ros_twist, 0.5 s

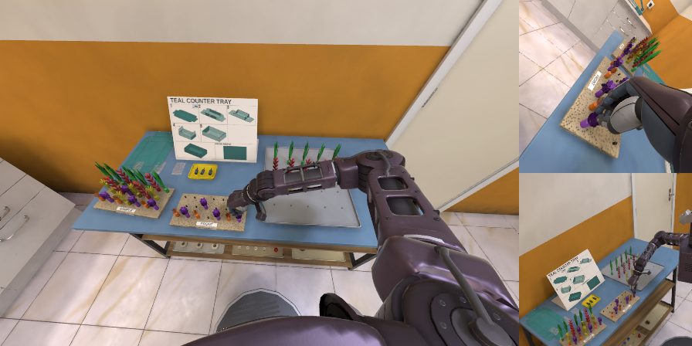R 420 -1 85, 1 0 -100, 34 94 1, 0, tips 12 36 102, 20 45 105, 5 43 103, -8 35 50, -18 34 46. Base. Head -12 50. Camera 122 -19 647, 63 -13 -76, -20 -98 0

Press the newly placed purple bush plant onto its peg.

twist: {linear: {x: 0.026, y: -0.028, z: 0.074}, angular: {x: 0.00, y: 0.00, z: -0.05}}
gripper: {position: 0.021}
thumb: {thumb_x: -0.001, thumb_y: -0.037, thumb_z: 0.005}
index: {index_x: 0.001, index_y: 0.030, index_z: 0.003}
middle: {middle_x: 0.000, middle_y: 0.029, middle_z: 0.002}
ring: {ring_x: 0.000, ring_y: -0.004, ring_z: 0.006}
little: {little_x: -0.001, little_y: -0.001, little_z: 0.005}
cmd_vel: {linear: {x: 0.000, y: 0.000}, angular: {z: 0.000}}
head: {pan: 0.00, tilt: 0.00}
